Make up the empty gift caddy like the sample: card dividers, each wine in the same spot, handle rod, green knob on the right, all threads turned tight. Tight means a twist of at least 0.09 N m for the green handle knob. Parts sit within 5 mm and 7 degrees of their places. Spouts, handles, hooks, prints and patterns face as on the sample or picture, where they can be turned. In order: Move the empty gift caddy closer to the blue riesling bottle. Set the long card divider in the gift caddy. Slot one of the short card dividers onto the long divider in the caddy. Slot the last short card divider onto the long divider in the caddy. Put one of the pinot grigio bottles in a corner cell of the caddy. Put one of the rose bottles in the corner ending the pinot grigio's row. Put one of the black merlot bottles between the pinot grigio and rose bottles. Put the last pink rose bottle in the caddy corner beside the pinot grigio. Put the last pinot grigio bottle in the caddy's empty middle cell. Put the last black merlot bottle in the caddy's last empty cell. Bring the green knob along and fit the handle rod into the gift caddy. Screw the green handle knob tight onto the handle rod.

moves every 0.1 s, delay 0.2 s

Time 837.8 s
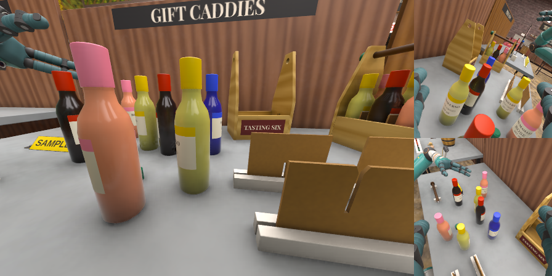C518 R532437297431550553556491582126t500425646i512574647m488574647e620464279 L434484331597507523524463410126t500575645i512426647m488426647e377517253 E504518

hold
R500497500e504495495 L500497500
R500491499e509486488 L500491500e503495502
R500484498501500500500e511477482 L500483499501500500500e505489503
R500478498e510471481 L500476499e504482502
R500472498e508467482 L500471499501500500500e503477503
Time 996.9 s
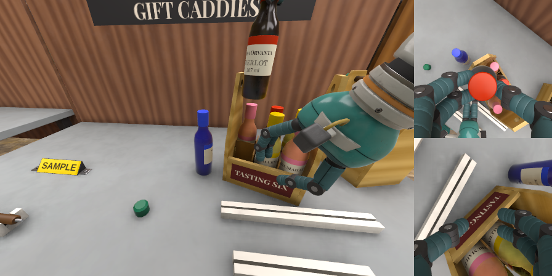C529 R536540301474587542459450576034t500474645i512525646m488525646e620461261 L528479326480593532586501551017t500518644i512482646m488487646e472431277 E502529

R530459490488512501500e516465466
R531460492488513501500
R532461495488513502500
R532466502489513504500
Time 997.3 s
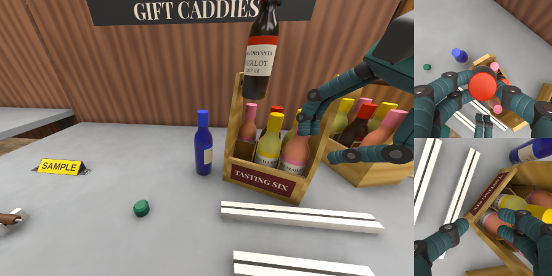C529 R549522296478592531476464590034t500474645i512525646m488525646e627447247 L528479326480593532586501551017t500518644i512482646m488487646e472431276 E502529

R531471511491512505500
R532477522494512506500 L500502500
R533481530495513507500 L500507500500498500500
R533485536496513508500 L499514499500495500500
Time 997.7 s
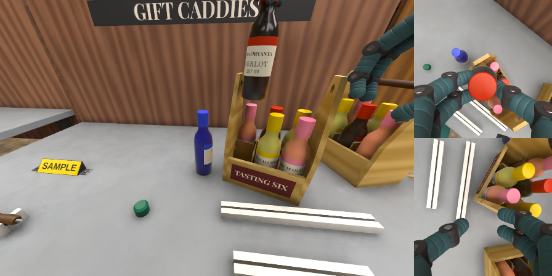C529 R564509300475594523496475597034t500474645i512525646m488525646e631444236 L528479326480593532586501551017t500518644i512482646m488487646e472432277 E502529

R533487539497513509500 L499520499500493500500
R532489540497513509500 L499524499500493500500
R528492541498513509500e495501513 L499526498500492500500
R521499541498513509500 L498526498500492500500
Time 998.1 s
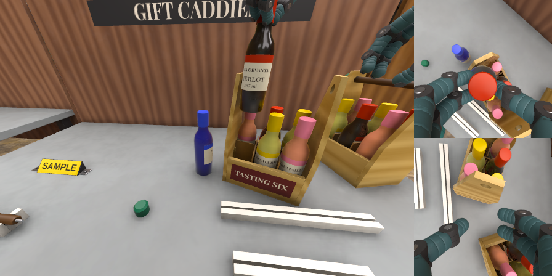C529 R578503316467592523518482597034t500474645i512525646m488525646e632446237 L527488326477593530581501558017t500518644i512482646m488487646e472436279 E502529

R513505542498513509500 L498525499500492500500
R504513543498513509500 L499522499500493500500
R497521542498513509500 L499519499500494500500
R493522538498512508500 L499513499500496500500
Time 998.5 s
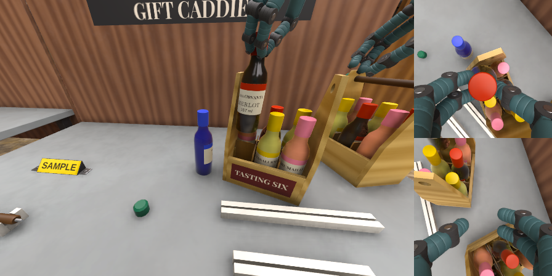C529 R584504335458587526538490592034t500474645i512525646m488525646e627449247 L527500325474593527574501567017t500518644i512482646m488487646e473441281 E502529

R492520532499510507500 L500506499
R494514522499507505500 L500501499500499500500
R497509513500504503500
R499503506
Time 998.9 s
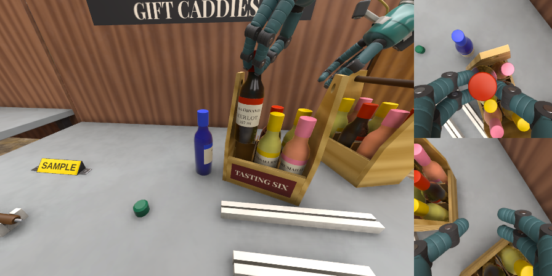C529 R581513349453583530552498586034t500474645i512525646m488525646e621456258 L526504325473593525571501570017t500518644i512482646m488487646e473443281 E502529

hold
R500500499 L500499500
hold
hold
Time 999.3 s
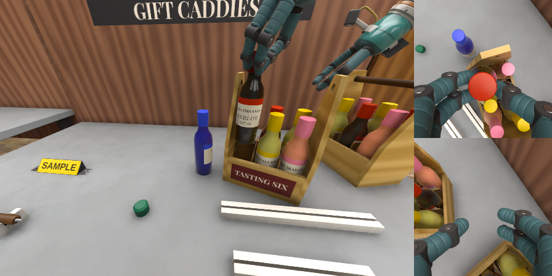C529 R580514351453582531553498585034t500474645i512525646m488525646e621457259 L526504325473593525571502571017t500518644i512482646m488487646e473443281 E502529

R500500500 L500499499
L500500499
L500501500
L499502500500500499500
L499503500
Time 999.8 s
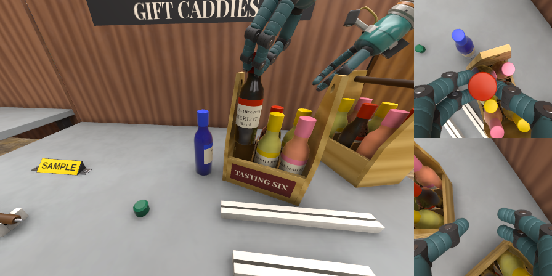C529 R580514351453582531553498585034t500474645i512525646m488525646e621457259 L526505325473593525571502571017t500518644i512482646m488487646e473444281 E502529

L499504500
L500504500
L500503499
L500503499
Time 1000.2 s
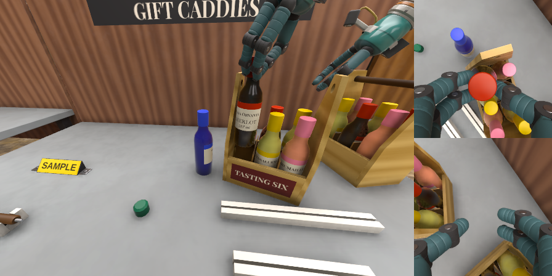C529 R580514351453582531553498585034t500474645i512525646m488525646e621457259 L526507325474593525571501571017t500518644i512482646m488487646e472445282 E502529

L500504500
L500504500
L500504500
L500503499
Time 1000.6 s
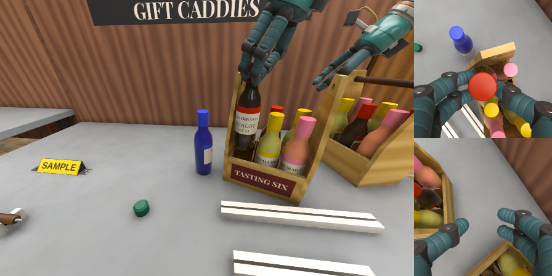C529 R580514351453582531553498585034t500474645i512525646m488525646e621457259 L526509325474593525571501571017t500518644i512482646m488487646e472446283 E502529

L500502499
L500501500
L500500500
hold
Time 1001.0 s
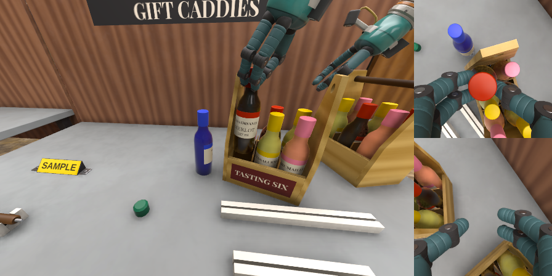C529 R580514351453582531553498585034t500474645i512525646m488525646e621457259 L526511325474593525571501570017t500518644i512482646m488487646e472447283 E502529

L500498499501500499500
hold
L500498500500500500500
hold
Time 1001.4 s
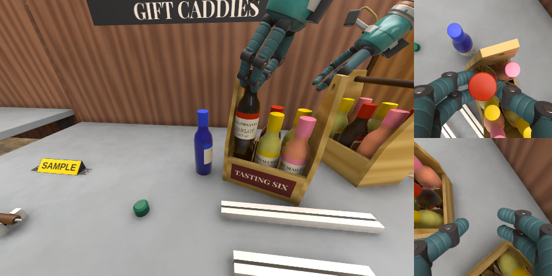C529 R580514351453582531553498585034t500474645i512525646m488525646e621457259 L526511325474593526571500571017t500518644i512482646m488487646e471446283 E502529

hold
L501500499
L501503499
L500507500
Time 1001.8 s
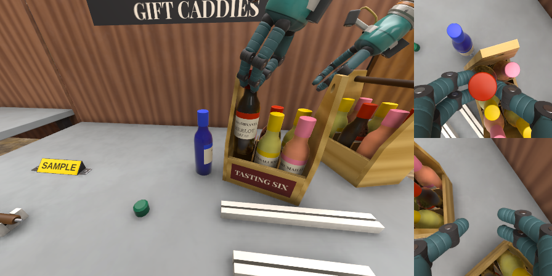C529 R580514351453582531553498585034t500474645i512525646m488525646e621457259 L526511325474593525571500570017t500518644i512482646m488487646e472447283 E502529

L500511500
L500515499
L500519499
L500521500
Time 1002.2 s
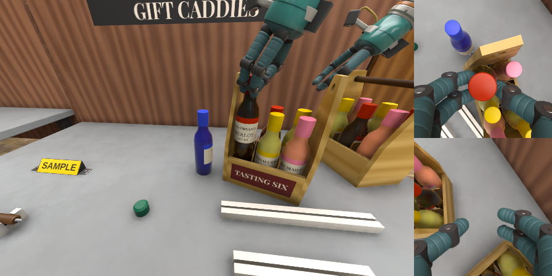C529 R580514351453582531553498585034t500474645i512525646m488525646e621457259 L526516325474593526571500570017t500518644i512482646m488487646e472449284 E502529

L501521500
L501520499
L500517499
L499512500
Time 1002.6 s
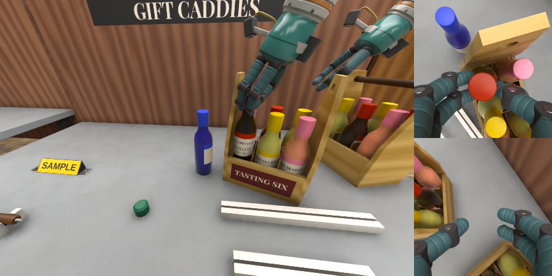C529 R580514351453582531553498585034t500474645i512525646m488525646e621457259 L526527325474593525571500570017t500518644i512482646m488487646e473455284 E502529

L500508500
L501505500500499500500
hold
L500500499
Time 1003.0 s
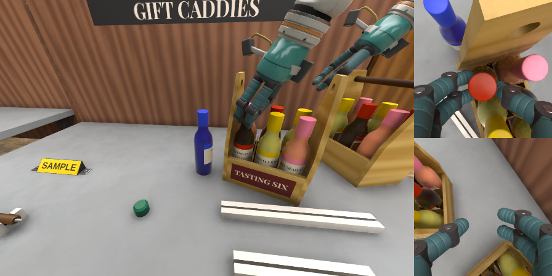C529 R580514351453582531553498585034t500474645i512525646m488525646e621457259 L526531325474593525571500571017t500518644i512482646m488487646e474458285 E502529

hold
hold
hold
L500501500t500488496i500513496m500508497
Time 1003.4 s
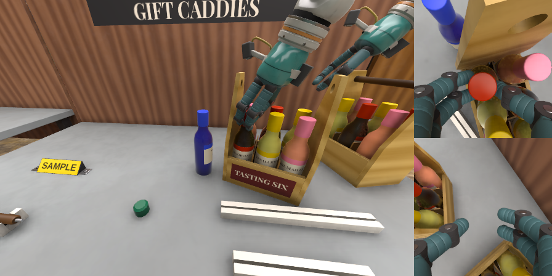C529 R580514351453582531553498585034t500474645i512525646m488525646e621457259 L526532325474593525570500571017t500518644i512482646m488487646e474458285 E502529

Lt500500501i500501500m500501500
Lt500501500i500499500m500498500
Lt500502499i500497500m500497500
Lt500503499i500496500m500496500
Lt500506500i500494500m500489500
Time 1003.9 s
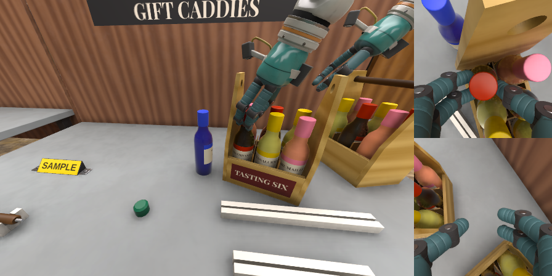C529 R580514351453582531553498585034t500474645i512525646m488525646e621457259 L526532325474593525570500571021t500521644i512480647m488485646e474458285 E502529

Lt500507501
Lt500504501m500493500
Lt500501501
hold
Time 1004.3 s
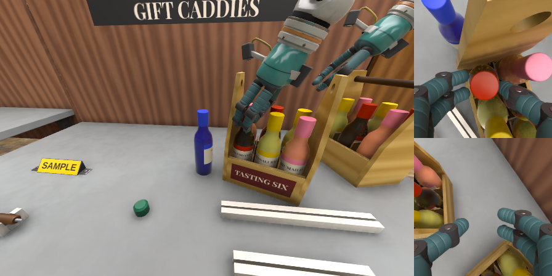C529 R580514351453582531553498585034t500474645i512525646m488525646e621457259 L526532325474593525570501571036t500528645i512475647m488475646e474458285 E502529

L500497500
L501492500
L502484499
L502475499
L503470498
